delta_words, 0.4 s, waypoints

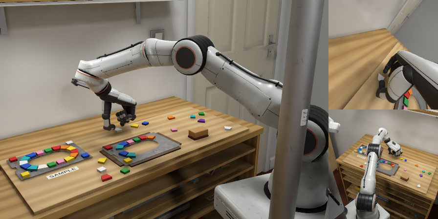R -191 524 1264, 1 100 -1, 64 0 77, 15, tips 24 41 155, 25 93 157, 9 62 105, -14 57 94, -31 55 85. Base. Camera 550, 0 33 94, 100 1 0

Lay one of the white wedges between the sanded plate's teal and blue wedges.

R left 1 down 18 away 1 tipaway 0 close 1t500500500i500500500m500501500r500500500l500500500 B500500500
